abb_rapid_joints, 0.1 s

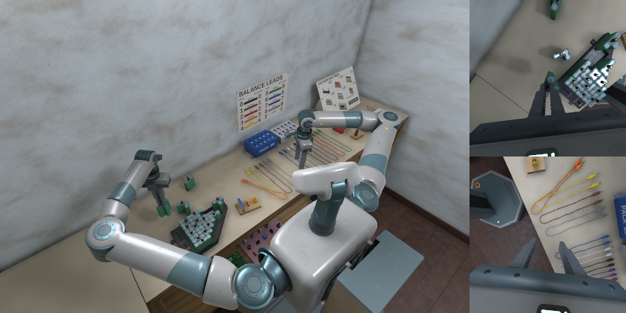R joints 117 73 -108 126 -79 92 -8, 451 -395 188, 0 0 -100, 87 -50 0, 60. L joints 103 41 -99 88 -81 90 8, 669 273 187, 1 1 -100, -63 -78 -1, 11. Torso joints 653. Base. Camera -139 413 1093, 61 -43 -66, -60 -80 -5
T_ROB_R: MoveAbsJ [117.0,72.8,-107.8,125.9,-79.3,91.9,-7.9], vmax, fine, tool0;
T_ROB_R: g_MoveTo 59.9;
T_ROB_L: MoveAbsJ [103.0,40.8,-98.6,88.1,-80.9,90.2,7.9], vmax, fine, tool0;
T_ROB_L: g_MoveTo 10.9;
Set_torso [653.2];
Set_base [0.0,0.0,0.0];

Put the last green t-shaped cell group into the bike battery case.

T_ROB_L: MoveAbsJ [102.8,37.4,-96.8,97.1,-79.9,89.5,10.8], vmax, fine, tool0;
T_ROB_L: g_MoveTo 0.0;
